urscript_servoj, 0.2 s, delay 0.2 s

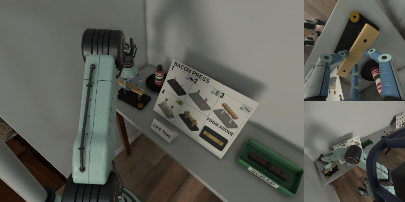R joints -23 41 80 -5 51 34, 538 229 97, 3 -1 -100, 99 -14 3, 40, tips 0 -24 148, 26 17 148, -25 17 148. Torso joints 283. Base. Camera -71 -189 811, 59 29 -76, 43 -90 -1
servoj([-0.4017, 0.7239, 1.3887, -0.0896, 0.8900, 0.5971])
rq_move(182)
set_thumb([0.000, -0.024, 0.148])
set_index([0.026, 0.017, 0.148])
set_middle([-0.025, 0.017, 0.148])
set_torso([0.283])
set_base([0.000, 0.000, 0.0000])

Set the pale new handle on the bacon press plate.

servoj([-0.3999, 0.7386, 1.3906, -0.0907, 0.8733, 0.5971])
rq_move(209)
set_thumb([0.000, -0.007, 0.141])
set_index([0.020, 0.004, 0.145])
set_middle([-0.021, 0.005, 0.145])
